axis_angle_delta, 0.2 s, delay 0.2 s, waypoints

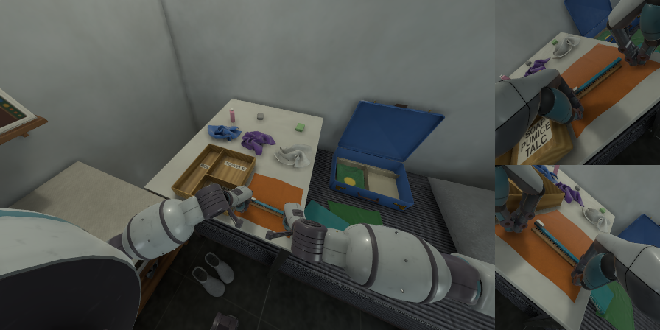R 476 -22 26, 3 1 -100, 98 18 3, 0, tips 20 52 154, 29 63 155, 6 60 154. L 474 171 26, 2 -1 -100, -98 22 -2, 0, tips 20 -53 154, 29 -64 155, 5 -60 154. Base. Head 22 49. Camera 173 29 690, 61 25 -75, 37 -93 0

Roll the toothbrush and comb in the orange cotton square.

right position: 0.2 -0.6 1.2; thumb: 0.6 3.7 -1.8; index: -0.2 -2.6 -1.3; middle: 0.1 -0.9 -0.6
left position: 0.3 0.3 1.2; rotation: 0.23 0.97 0.02 1.5; thumb: 0.1 0.1 0.0; index: 0.1 0.1 0.0; middle: 0.0 -0.5 0.1
base: -0.1 0.0 0.0
head: 0.9 -0.8
